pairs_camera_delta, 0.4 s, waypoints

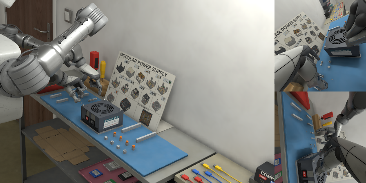R -271 37 1803, 49 81 31, 25 -47 85, 8, tips 17 33 122, 19 68 123, 7 47 80, -11 44 71. L -244 1 1954, -9 91 40, -98 -14 10, 54, tips 11 -3 134, 16 -99 135, 7 -47 80, -11 -44 71. Base. Camera 922, 9 -91 -41

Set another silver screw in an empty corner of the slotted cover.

R: position x=-6 y=+4 z=+2 rotation rx=-6.4 ry=-5.0 rz=-14.2 grip=+1 thumb thumb_x=+0 thumb_y=+0 thumb_z=+0 index index_x=+0 index_y=+0 index_z=+0 middle middle_x=+0 middle_y=+0 middle_z=+0 ring ring_x=+0 ring_y=+0 ring_z=+0 | L: grip=-1 thumb thumb_x=+0 thumb_y=+0 thumb_z=+0 index index_x=+0 index_y=+0 index_z=+0 middle middle_x=+0 middle_y=+0 middle_z=+0 ring ring_x=+0 ring_y=+0 ring_z=+0 | base forward=+0 left=+0 turn_left=+0.0
